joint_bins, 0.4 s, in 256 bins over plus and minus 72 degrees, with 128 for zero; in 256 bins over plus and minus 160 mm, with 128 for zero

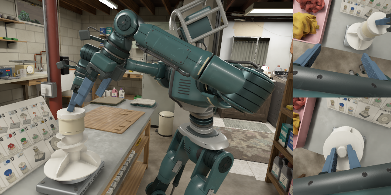R joints 99 2 -88 62 -102 88 65, 590 24 303, 36 -3 -93, -10 -100 0, 24. L joints 98 52 -71 94 -88 85 7, 543 231 391, 41 -28 -87, -59 -81 -1, 98. Torso joints 432. Base. Camera 604 745 507, -39 -89 -22, -92 39 5

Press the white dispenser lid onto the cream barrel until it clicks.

131 129 130 130 130 131 128 1 128 129 128 129 128 128 129 228 128 128 128 128
